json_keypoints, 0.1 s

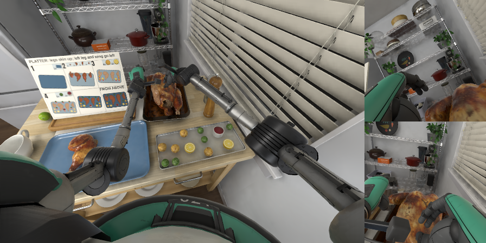R 625 179 186, 12 54 -83, 97 9 20, 13, tips 15 33 124, 23 61 125, 6 61 125, -10 40 66, -21 39 59. L 717 335 151, 69 13 -71, -62 -39 -68, 68, tips 15 -5 124, 23 -88 126, 6 -88 125, -10 -40 66, -22 -39 60. Base. Head 9 50. Camera 78 11 572, 62 10 -77, 15 -99 0
{"right": {"points": [609.9, 114.3, 285.7, 608.5, 177.5, 182.3, 641.2, 180.5, 189.2], "thumb": [15.3, 32.7, 124.5], "index": [23.2, 61.0, 125.3], "middle": [6.1, 61.3, 124.9], "ring": [-9.7, 40.2, 66.3], "little": [-20.9, 38.9, 59.3]}, "left": {"points": [633.8, 319.6, 236.6, 689.7, 317.8, 121.7, 744.5, 351.9, 181.3], "thumb": [14.9, -5.3, 124.1], "index": [23.3, -87.9, 125.7], "middle": [6.1, -88.4, 125.4], "ring": [-10.3, -40.2, 66.0], "little": [-21.8, -38.8, 59.6]}, "base": [0.0, 0.0, 0.000], "head": [0.150, 0.880]}

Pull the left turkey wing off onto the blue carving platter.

{"right": {"points": [609.6, 114.3, 284.7, 608.3, 177.5, 181.4, 640.8, 180.5, 188.2], "thumb": [15.4, 32.4, 124.6], "index": [23.2, 61.7, 125.0], "middle": [6.0, 61.5, 125.0], "ring": [-9.7, 40.2, 66.6], "little": [-20.7, 38.9, 59.3]}, "left": {"points": [640.5, 322.5, 222.8, 695.7, 320.0, 107.7, 750.9, 353.6, 166.7], "thumb": [14.9, -5.1, 124.2], "index": [23.3, -87.7, 125.7], "middle": [6.1, -88.7, 125.4], "ring": [-10.4, -40.4, 65.3], "little": [-21.5, -38.8, 59.6]}, "base": [0.1, -0.2, 0.000]}
